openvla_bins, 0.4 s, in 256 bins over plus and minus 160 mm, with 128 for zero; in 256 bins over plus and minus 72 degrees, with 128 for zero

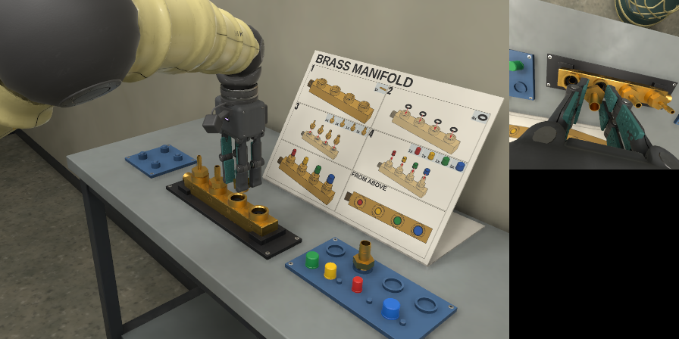R -23 10 949, 2 89 46, -58 -36 73, 30. Camera 537, 0 -89 -45

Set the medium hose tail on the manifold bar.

122 128 134 127 115 122 45
